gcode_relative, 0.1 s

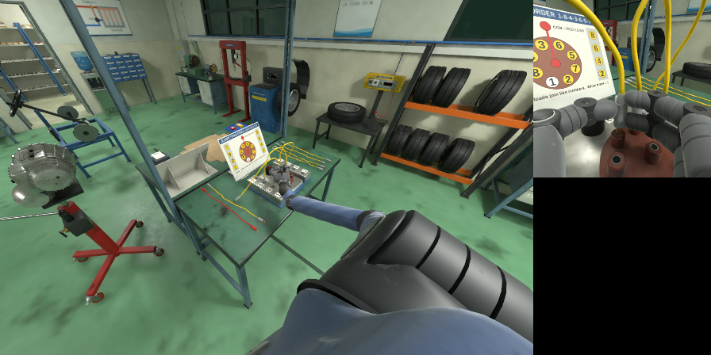R 861 -799 959, 82 -57 -8, -57 -82 1, 7, tips 0 -17 159, 15 11 161, -15 14 160. Base. Head -40 39. Camera 120 -65 1734, 59 -49 -64, -64 -77 0

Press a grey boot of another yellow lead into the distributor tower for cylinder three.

G91 G1 X0.1 Y-0.1 Z-1.4 A0.0 B0.0 C0.0 S0.0
